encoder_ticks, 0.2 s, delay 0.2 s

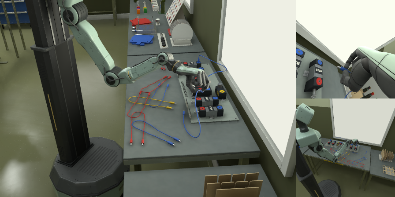R joints -7 24 98 -24 -55 1, 808 12 159, 50 -34 -80, 86 8 50, 0, tips 22 42 128, 26 65 131, 8 54 76, -13 52 67. Torso joints 601. Base. Camera 1178 -1266 906, -40 76 -51, 89 45 -4
1969,2321,3162,1779,1420,2054,0,22,42,128,26,65,131,8,54,76,-13,52,67,601,0,0,2048

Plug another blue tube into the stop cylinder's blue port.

2012,2375,3080,2046,1491,1649,0,25,58,120,28,50,121,8,54,76,-13,52,67,601,0,0,2048
